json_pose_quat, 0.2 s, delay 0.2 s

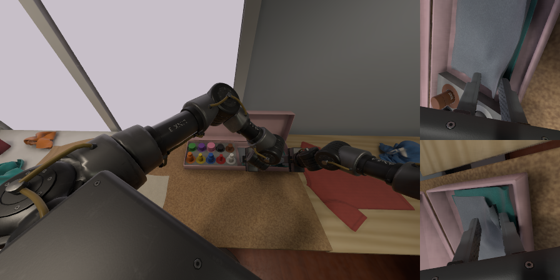R 689 -90 845, 48 26 -84, -73 -40 -55, 27. L 590 88 844, 48 26 -84, -73 -40 -55, 26. Base. Head 30 47. Camera 119 40 1463, 59 34 -73, 50 -87 0
{"right": {"position": [0.689, -0.090, 0.845], "rotation": [0.246, -0.825, 0.488, -0.145], "gripper": 0.027}, "left": {"position": [0.590, 0.088, 0.844], "rotation": [0.245, -0.825, 0.488, -0.147], "gripper": 0.026}, "base": [0.000, 0.000, 0.000], "head": [0.525, 0.819]}

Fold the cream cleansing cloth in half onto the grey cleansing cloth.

{"right": {"position": [0.692, -0.088, 0.848], "rotation": [0.246, -0.825, 0.488, -0.146]}, "left": {"position": [0.593, 0.089, 0.846], "gripper": 0.027}, "head": [0.524, 0.821]}
